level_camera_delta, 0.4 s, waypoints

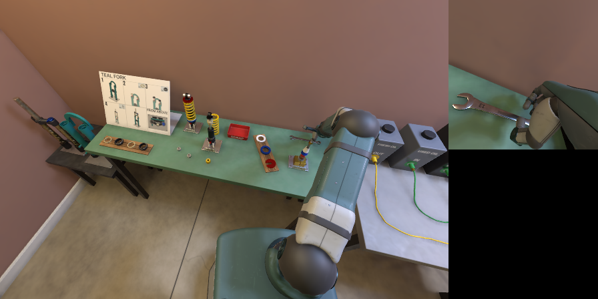R 497 781 655, -8 100 3, 58 2 82, 10, tips 18 29 105, 18 65 106, 6 44 70. Base. Camera 798, 0 80 60, 100 0 0

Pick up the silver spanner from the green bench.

R488490508497500503504t499497501i499502501m500500504 B500500500
